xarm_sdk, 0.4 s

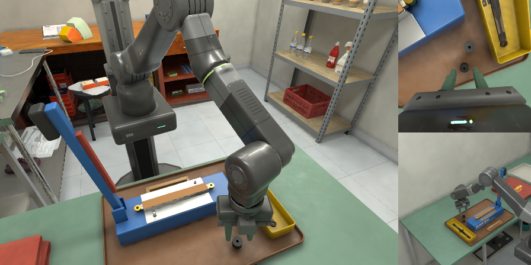R 704 76 53, 0 0 -100, 43 90 0, 40. Base. Camera 928 -133 573, -73 35 -59, 44 90 -1
arm.set_servo_cartesian([704.4, 75.7, 53.5, -180.0, -0.3, 154.6])
arm.set_gripper_position(307)
base.move(0.0, 0.0, 0.0)

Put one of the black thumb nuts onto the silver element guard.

arm.set_servo_cartesian([704.4, 75.2, 29.0, -179.9, 0.0, 163.2])
base.move(0.0, 0.1, 0.0)
